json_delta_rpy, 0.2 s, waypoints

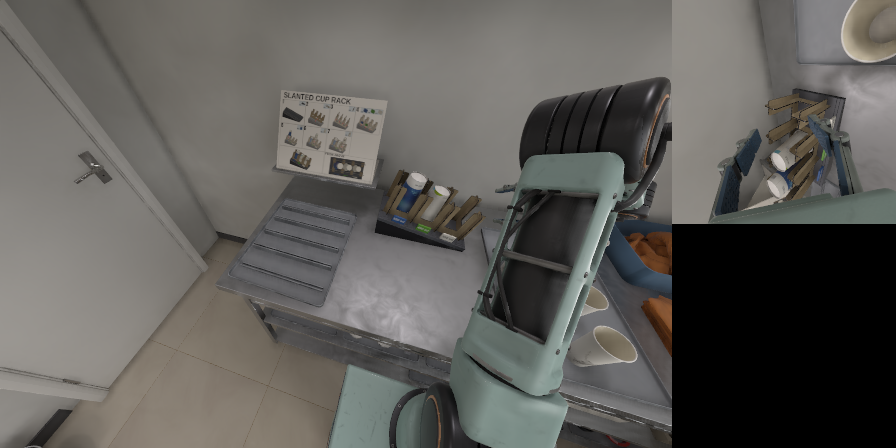R 653 -190 1092, 65 30 -70, -69 -16 -71, 83. Base. Head 17 47. Camera -4 158 1570, 65 20 -73, 29 -96 0

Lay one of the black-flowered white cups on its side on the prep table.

{"arm": {"position": {"x": -12.3, "y": -31.5, "z": -5.8}, "rotation": {"roll": 11.4, "pitch": 5.0, "yaw": -8.5}}, "base": {"forward": 0.1, "left": 0.0, "turn_left": 0.0}}
